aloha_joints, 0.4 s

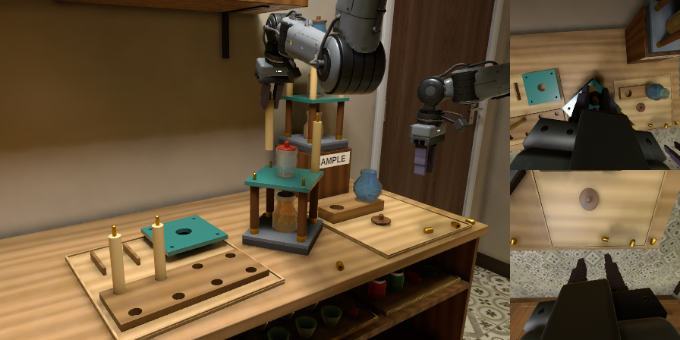R joints -30 8 -8 110 -13 -80 13, 241 -210 1001, 0 0 -100, 18 -98 0, 36. L joints 6 -1 -18 101 5 -82 -3, 526 98 1165, 41 -11 -91, -27 -96 0, 22. Torso joints 769. Base. Camera -410 743 1292, 81 -52 -27, -54 -84 1
[0.101, -0.026, -0.321, 1.768, 0.096, -1.437, -0.044, 0.24, -0.520, 0.131, -0.138, 1.927, -0.220, -1.388, 0.226, 0.38, 0.769, 0.000, 0.000, 0.000]

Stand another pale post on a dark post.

[0.104, -0.052, -0.308, 1.696, 0.065, -1.375, -0.073, 0.00, -0.519, 0.129, -0.136, 1.927, -0.222, -1.389, 0.225, 0.38, 0.769, 0.000, 0.000, 0.000]
